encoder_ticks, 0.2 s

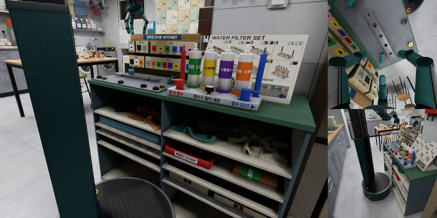R joints -78 49 55 -41 -111 -87, 256 497 1039, 0 0 -100, -89 47 0, 84, tips 0 -51 153, 43 25 153, -44 25 152. Torso joints 803. Base. Camera -57 -603 983, 39 85 -35, 91 -41 2
1162,2604,2678,1576,786,1053,84,0,-51,153,43,25,153,-44,25,152,803,0,0,2048

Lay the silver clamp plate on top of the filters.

1162,2603,2676,1577,788,1055,85,0,-50,153,44,25,153,-44,25,153,778,0,0,2048
